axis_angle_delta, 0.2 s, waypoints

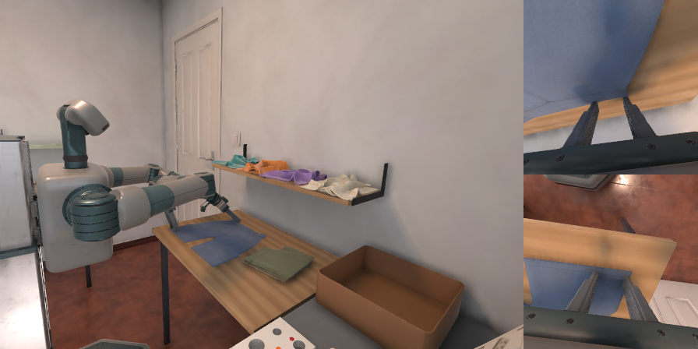R 468 265 18, 30 0 -95, 0 100 0, 50. L 805 178 24, 69 -15 -71, 21 98 0, 50. Base. Camera -8 -997 564, 63 75 -19, 77 -64 4

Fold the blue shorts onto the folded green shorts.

right position: 0.0 0.0 0.0
left position: -0.7 -0.1 0.9
base: 0.0 0.0 0.0
